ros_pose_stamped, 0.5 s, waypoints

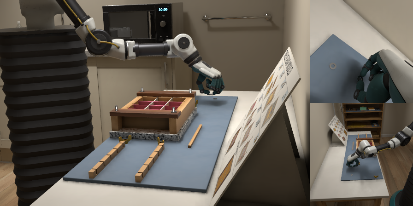R 568 -400 36, 0 0 -100, 86 -51 0, 3, tips 17 33 106, 18 59 108, 6 45 65, -10 42 58, -21 41 53. Base. Camera 0 -1784 387, 24 94 -24, 97 -25 -4
pose: {position: {x: 0.5684, y: -0.3999, z: 0.0364}, orientation: {x: 0.868, y: 0.497, z: -0.001, w: 0.002}}
gripper: {position: 0.0032}
thumb: {thumb_x: 0.0175, thumb_y: 0.0335, thumb_z: 0.1063}
index: {index_x: 0.0185, index_y: 0.0586, index_z: 0.1082}
middle: {middle_x: 0.0065, middle_y: 0.0447, middle_z: 0.0650}
ring: {ring_x: -0.0098, ring_y: 0.0418, ring_z: 0.0580}
little: {little_x: -0.0215, little_y: 0.0411, little_z: 0.0526}
base: {forward: 0.0000, left: 0.0000, turn_left: 0.000}

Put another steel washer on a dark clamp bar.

pose: {position: {x: 0.5686, y: -0.4001, z: 0.1103}, orientation: {x: 0.867, y: 0.497, z: -0.002, w: 0.001}}
gripper: {position: 0.0000}
thumb: {thumb_x: 0.0174, thumb_y: 0.0355, thumb_z: 0.1051}
index: {index_x: 0.0192, index_y: 0.0553, index_z: 0.1065}
middle: {middle_x: 0.0065, middle_y: 0.0441, middle_z: 0.0670}
ring: {ring_x: -0.0098, ring_y: 0.0417, ring_z: 0.0602}
little: {little_x: -0.0215, little_y: 0.0401, little_z: 0.0548}
base: {forward: 0.0000, left: -0.0001, turn_left: 0.000}
